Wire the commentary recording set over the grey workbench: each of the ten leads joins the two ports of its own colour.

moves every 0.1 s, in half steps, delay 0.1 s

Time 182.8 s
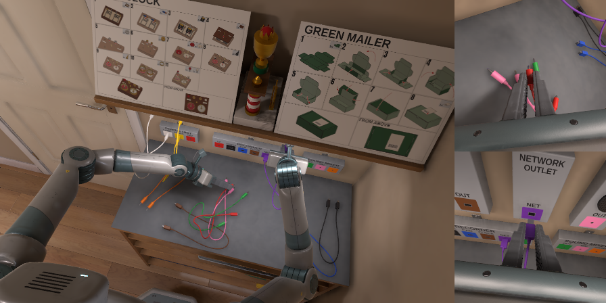C559 R572754411518562576597500477017e572763292 L521807394575566500550443435011e393731374

R503498514
R502498516
R501496517
R501496517
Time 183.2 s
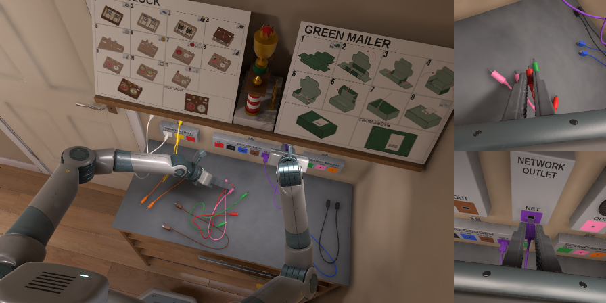C559 R573755413517562577598500478017e572763294 L521807394575566500550443435011e393731374

R502496518501500498500
R502498518
R504498519503500499500
R503498521506500499500
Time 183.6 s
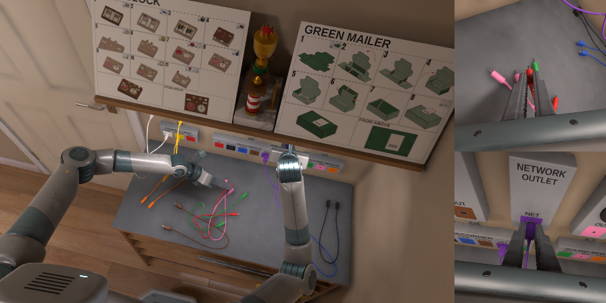C559 R574754416517562577598500478017e571762296 L521806393575566500550443435011e393731374

R504498522
R503498524
R504498519
hold
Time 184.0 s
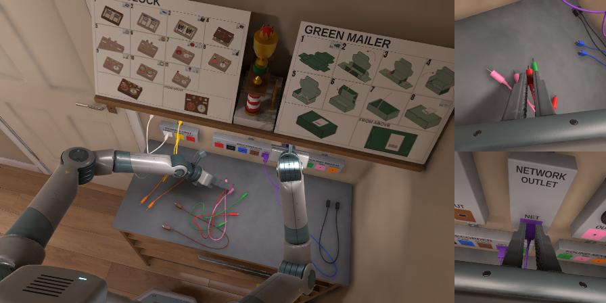C559 R574754417517561577598500478017e571762296 L521806393575566500550443435011e393731374

hold
R502498511503500499500
R501498503
R499498497501500498500
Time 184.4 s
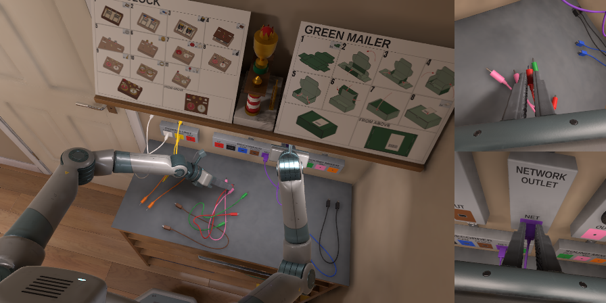C559 R574754417517561577598500478017e571762297 L521806393575566500550443435011e393731374

R497498493500500500500
hold
hold
hold
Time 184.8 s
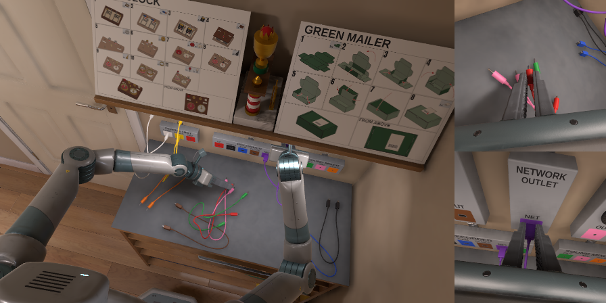C559 R574754417518561577597500478017e571762296 L521807394575566500550443435011e393731374

R496498495500500500516
hold
hold
hold
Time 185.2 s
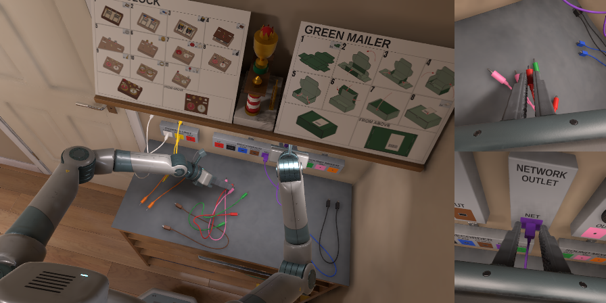C559 R574754416518561577597500478033e571762296 L521807394575566500550443435011e393731374

R494488487
R491474467
R485464447499496497500
R481460432498492496500
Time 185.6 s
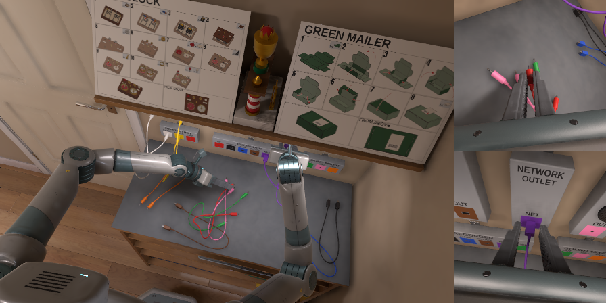C559 R573751412517561577598500478033e573762294 L521807394575566500550443435011e393731374

R477468422496482492500
R475476418491474489500
R471486413488466485500
R471490411485462483500
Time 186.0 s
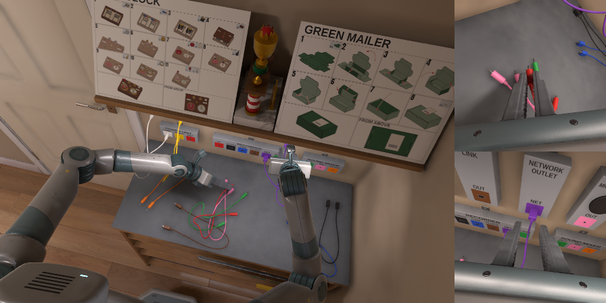C559 R569747398511563577599493491033e580759285 L521807394575566500550443435011e393731374

R469494407483458482500e548470443
R468494404481458482500e546466446
R466496400480458484540
R465496397477460484540
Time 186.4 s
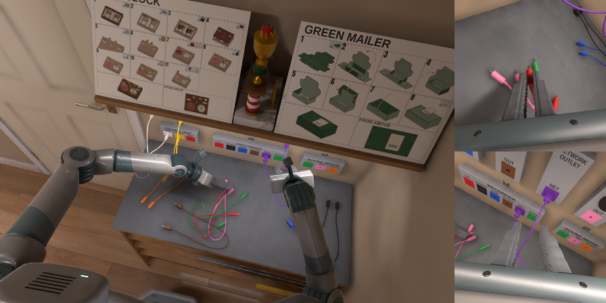C559 R564746382500570571597483517041e588754274 L521807394575566500550443435011e393731374

R466496393476460486540
R465496390473462487540
R463496386472462488540e544434455
R459496381469462489518e547420455
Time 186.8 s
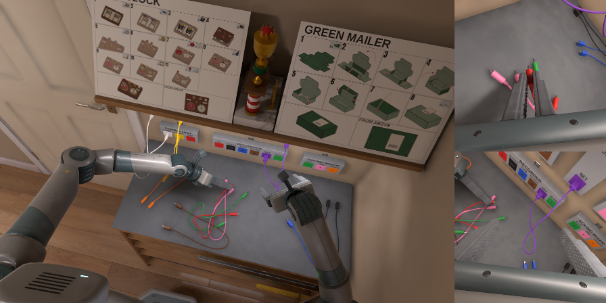C559 R558746364492580559589479541121e596744266 L521807394575566500550443435011e393731374

R459496386468464493500e544416460
R459498400466464497500e534422477
R466498439466468501500e520442513
R479498488465470505500e503460560
